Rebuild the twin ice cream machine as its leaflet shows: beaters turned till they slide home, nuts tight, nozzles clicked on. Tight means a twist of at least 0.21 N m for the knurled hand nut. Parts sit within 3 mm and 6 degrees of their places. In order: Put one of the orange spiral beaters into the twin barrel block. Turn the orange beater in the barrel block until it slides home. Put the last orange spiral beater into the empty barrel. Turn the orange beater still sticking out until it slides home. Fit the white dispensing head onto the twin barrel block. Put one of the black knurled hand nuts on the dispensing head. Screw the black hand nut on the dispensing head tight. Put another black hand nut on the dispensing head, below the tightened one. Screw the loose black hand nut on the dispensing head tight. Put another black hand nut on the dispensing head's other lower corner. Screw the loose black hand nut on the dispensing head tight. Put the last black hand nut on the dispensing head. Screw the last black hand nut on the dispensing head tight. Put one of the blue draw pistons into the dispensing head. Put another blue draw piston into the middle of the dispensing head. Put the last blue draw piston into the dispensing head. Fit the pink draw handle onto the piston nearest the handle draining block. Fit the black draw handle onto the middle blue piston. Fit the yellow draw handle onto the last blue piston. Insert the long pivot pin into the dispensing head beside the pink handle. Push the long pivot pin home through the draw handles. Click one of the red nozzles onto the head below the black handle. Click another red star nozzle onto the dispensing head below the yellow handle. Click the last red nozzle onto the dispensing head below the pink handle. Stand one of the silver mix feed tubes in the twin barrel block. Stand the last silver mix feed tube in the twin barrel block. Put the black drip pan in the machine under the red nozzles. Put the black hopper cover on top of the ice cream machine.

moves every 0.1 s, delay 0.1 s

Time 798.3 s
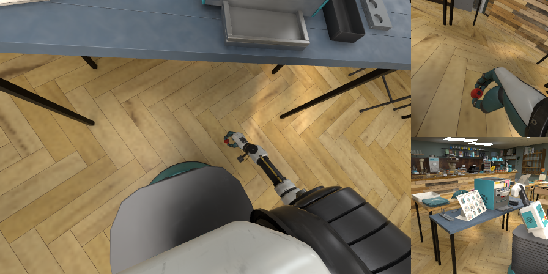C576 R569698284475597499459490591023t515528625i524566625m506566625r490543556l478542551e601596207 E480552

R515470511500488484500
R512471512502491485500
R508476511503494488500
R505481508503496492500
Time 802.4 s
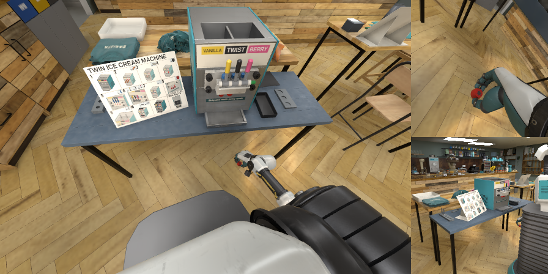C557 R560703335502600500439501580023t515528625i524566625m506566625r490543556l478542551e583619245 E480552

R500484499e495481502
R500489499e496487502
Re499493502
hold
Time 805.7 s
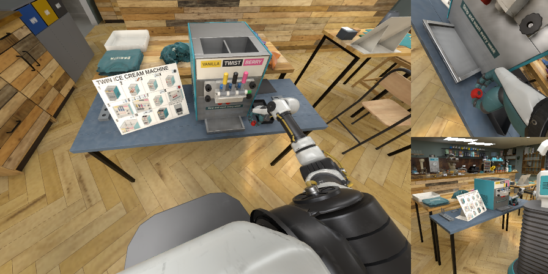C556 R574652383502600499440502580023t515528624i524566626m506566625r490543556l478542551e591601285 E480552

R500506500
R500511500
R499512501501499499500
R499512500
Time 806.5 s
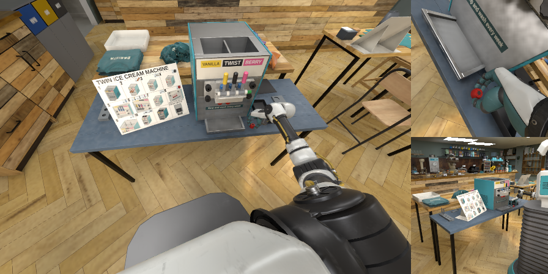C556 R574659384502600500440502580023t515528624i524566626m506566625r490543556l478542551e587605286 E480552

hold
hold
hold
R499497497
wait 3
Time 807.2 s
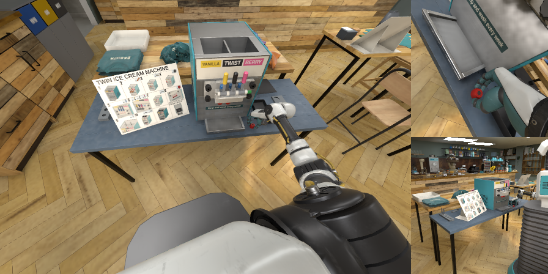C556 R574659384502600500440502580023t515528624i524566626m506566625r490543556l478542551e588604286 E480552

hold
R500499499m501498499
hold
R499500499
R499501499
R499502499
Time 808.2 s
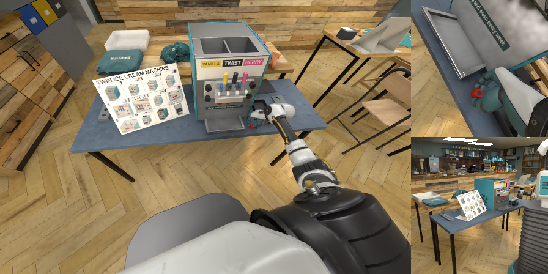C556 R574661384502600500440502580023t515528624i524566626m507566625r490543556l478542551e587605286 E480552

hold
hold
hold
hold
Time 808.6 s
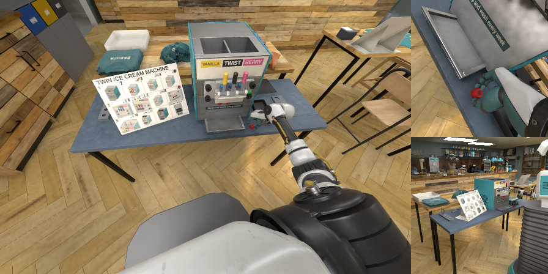C556 R574661384502600500440502580023t515528624i524566626m507566625r490543556l478542551e587605286 E480552

hold
hold
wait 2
Rt501504499i499497499m500498500
R500499498t500499500i500499500m500499500
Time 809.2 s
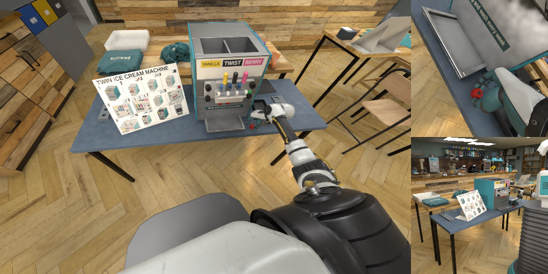C556 R574661384502600500440502580023t515528624i524566626m507567625r490543556l478542551e587605286 E480552

Rt500498500i500502500m500502500
R500498499t500496500i500504500m500505500
Rt500491500i500510500m500510500r500499502l500499501
R499496499t500492500i500508500m500507500r500500504l501497503
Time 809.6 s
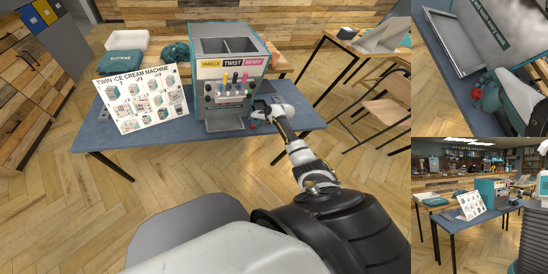C556 R574661384502600500440502580033t515523624i524571626m507572625r490543556l478542551e587605286 E480552

R499495499t500495500r500499504l500499504
R499494499i500501500m499500500r500498506l500499503
R499492499r500498505l501499505
R499489499i500499500r500500503
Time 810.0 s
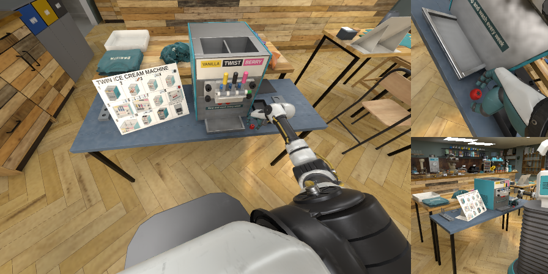C556 R574659384502600500440502580043t514518624i524576626m506575625r490541563l478539556e588605286 E480552

R499482499r500500502l501500504
R499477499r500500502
R499477498l500500501
R499481498
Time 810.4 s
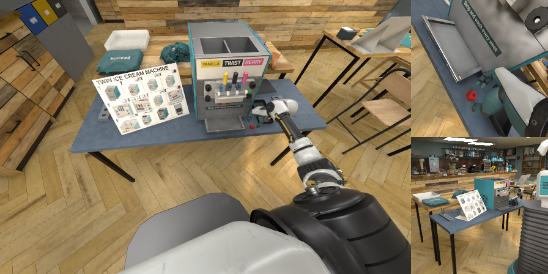C556 R574652384503600500440502580042t515518624i524575626m506575625r490541566l479539560e591602286 E480552

R499488499
hold
R499497499
hold
hold
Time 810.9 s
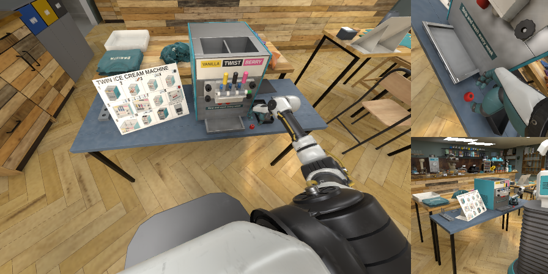C556 R574649384502600500440502580042t515518624i524575626m506575625r490541566l479539560e592601286 E480552

Ri500502500
Rt500493501i498509501m499491497
Rt500482501i495520501m499476480
Rt501477500i494522500m500470459
Rt501478498i494518498m501480459
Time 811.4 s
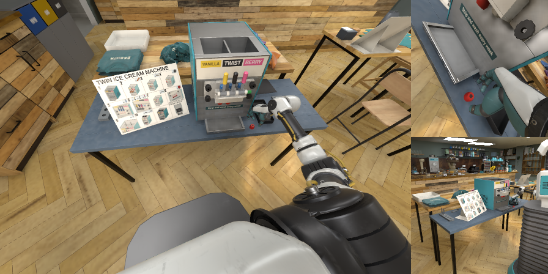C556 R574649384502600500440502580056t515502626i519595627m505550603r490541566l479539560e592601286 E480552

Rt501486497i496511497m501493476
Rt500493498m501498491
Rm500500495
hold
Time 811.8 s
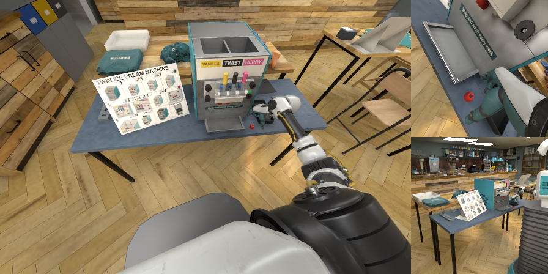C556 R574649384502600500440502580071t515488623i515605624m506543577r490541566l479539560e592601286 E480552

Rm500501497
R500499499503500498500t500517502i500489502
R500501499508499495500
R501503498514498491500i500486501
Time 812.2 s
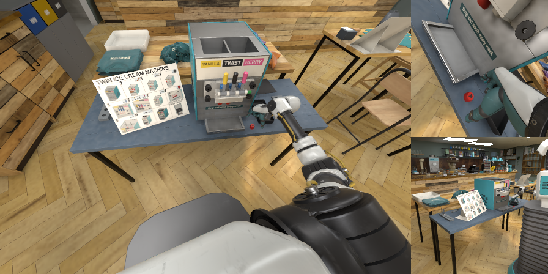C556 R574650384505600504439500579054t515501625i515596626m506544574r490541566l479539560e593601284 E480552

R502504496521496488500t500509499i500490499
R502504494526494486500t500509499i500490499
R502503491528492486500t500511500i500489500
R501501489528491486500t500501500i500498500
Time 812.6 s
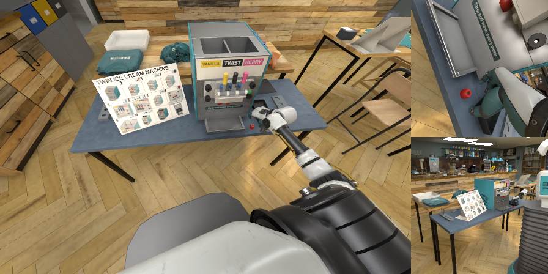C556 R576651384521591536433487573036t515512624i515583625m506544574r490541566l479539560e598603271 E480552

R502499487527489487500t500505500i500494500m500500499r500500499l500500499
R504501485524488487500t500502500i500495500m499500500r500499500l501500500
R509504484520488485500m500500501l500500501
R508505484518485485500t500503500i500496500m500500501r500500501l500500501
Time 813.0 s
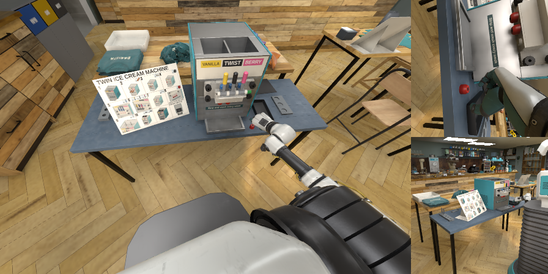C556 R578651380528569567419479555029t515515625i515576625m506544574r490540566l479539560e601604259 E480552

R500499486518478488500t500501500i500498500
R493493488518473490500t500506499i500494499m500500498r500501498l500500498
R493494489514471489500t500501500i500499500m500500499r499500500l500500499
R496498489510472487500t500505499i500495499m500500499r500500499
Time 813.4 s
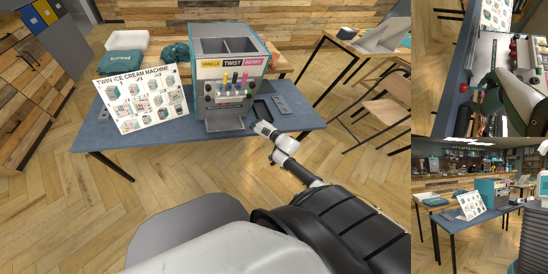C556 R576650376511547587403484520023t515519624i516572625m506544573r490541565l479539559e603601256 E480552

R498500490505476488500t500500501i500502500m500500501r500500501l500500501
R499499493503480490500
R500499495502486493500r500500501
R500499497501491495500t500499500
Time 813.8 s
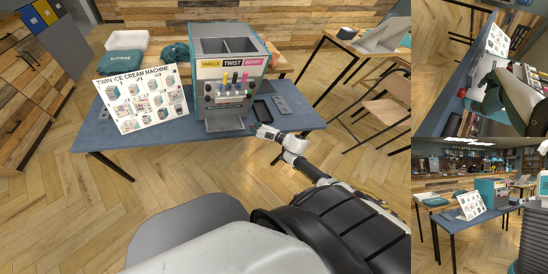C556 R575650372492542590400498492024t515520625i516574625m506544574r490540566l478539560e605599260 E480552

hold
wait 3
R500498499
hold
hold
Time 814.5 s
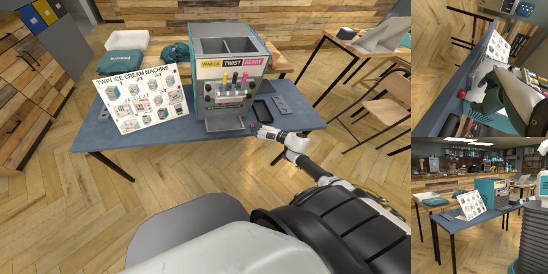C556 R575650372490542590401500488025t515519625i516574625m506544574r490540566l478539560e605598261 E480552

hold
hold
hold
R499499500
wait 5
R499498500
hold
hold
hold
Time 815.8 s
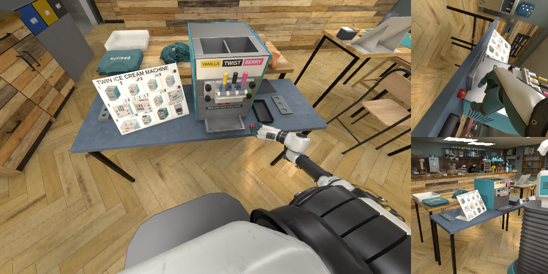C556 R575650372490542590401500488025t515519625i516574625m506544574r490540566l478539560e605598261 E480552

R499504502503499500500
R498510504506499501500
R498516508510500501500
R498519511512500501500
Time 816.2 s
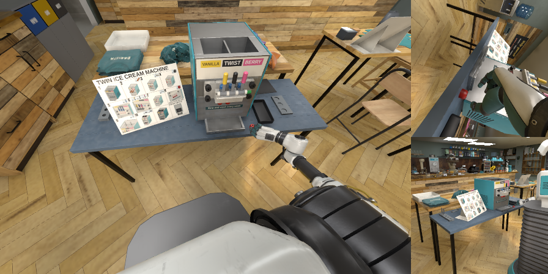C556 R575654374488535593401500488025t515519625i516574625m506544574r490540566l478539560e599605262 E480552

R497517512510500501500
R496513512
R497508513502500500500
R498505512
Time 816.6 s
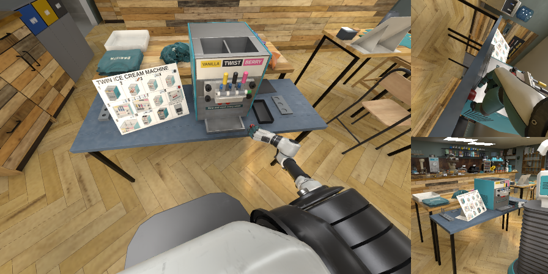C556 R574660379488526596401500487025t515519625i516574625m506544574r490540566l478539560e589612268 E480552

R498503510
R498502506
R499500503
hold
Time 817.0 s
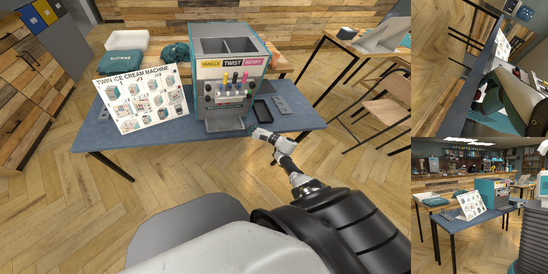C556 R573662383488526596401500487025t515519625i516574625m506544574r490540566l478539560e586613272 E480552

hold
R499498499
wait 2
Rt500506500i499497501
hold
Rt500506499i500496500
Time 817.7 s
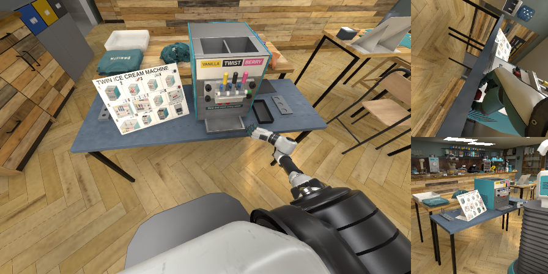C556 R573661383488526596401500488020t515523625i515572626m506544574r490540566l478539560e586613272 E480552

Rt500506500i500493500
hold
Ri500494500
Rt500502499i500496499
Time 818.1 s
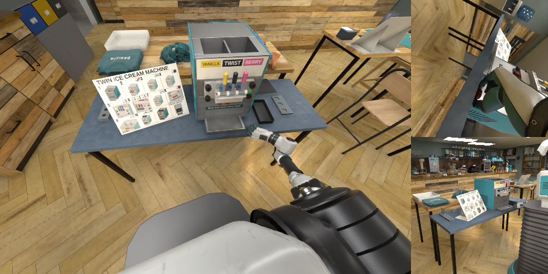C556 R573661383488526596401500488014t515527625i515568626m506544574r490540566l478539560e586613272 E480552

Rt500507498i501492498m500500498r500500498l501500498
Rt501512497i502489497m500500497r500500497
Rt501512497m500500497l501501497
Rt501513497i501488497m500500497r500500497
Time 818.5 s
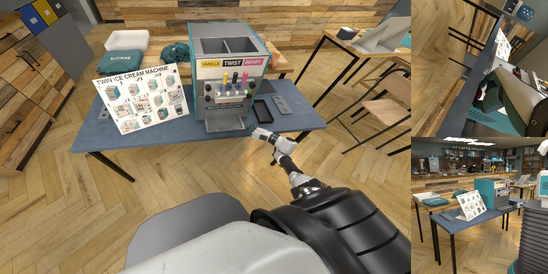C556 R573661383488526596401500488012t515527624i516566626m506544571r490540564l479539558e586613272 E480552

Ri501488497m500500497r500500497l501500497
Rm500500497r500500497l500500498
Rm500500497r500500497l500500498
Rm500500497r500500497l500500498
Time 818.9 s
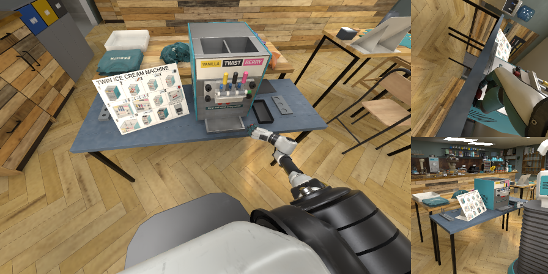C556 R573661383488526596401500488012t515528624i515566626m506544568r490540560l479540555e586613272 E480552

R499497499
R501493500m500500497r500501498l500501498
R502488500
R502482500
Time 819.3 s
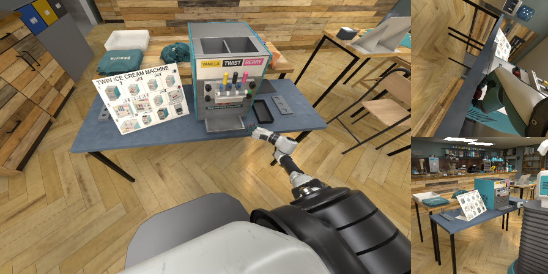C556 R574660383488526596401500488012t515528624i515566626m506544564r490541558l479540552e587612272 E480552

R501478499500500502500m500501498r500501499l500501499
R497476499497501509500
R492478499495503517500
R488481499492503525500r499501499
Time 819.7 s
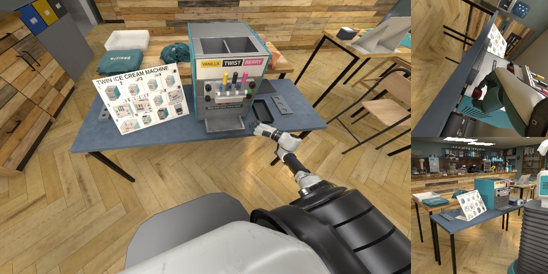C556 R573652383486528595401488489013t515528624i515566626m506545562r490542557l478541551e591610269 E480552

R487484500491503529500
R487486500491503530500
R487487500491503530500
R487487500492503530500
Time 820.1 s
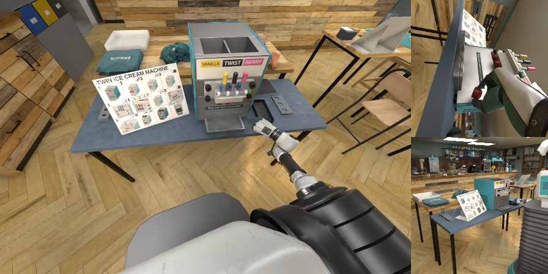C556 R568647383478533592414449497013t515528624i515566626m506545562r490542556l478541551e588613269 E480552

R488487500492502530500
R488488500492501530500
R489488501492501530500
R488488501491501531500
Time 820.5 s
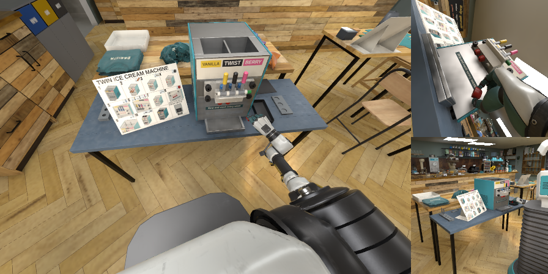C556 R563642383466532588442419507013t515528624i515566626m506545562r490542556l478541551e583616270 E480552

R489489501492500531500
R489489501492499530500
R489490501493499530500
R489490501493499531500
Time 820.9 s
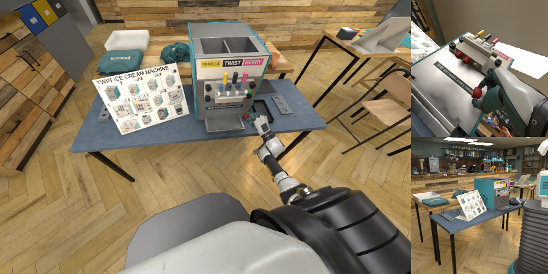C556 R558638384452525584481403517013t515528624i515566626m506545562r490542556l478541551e577620270 E480552

R490491501493498531500
R490491502493498531500
R490492502494498530500
R489492502494497530500
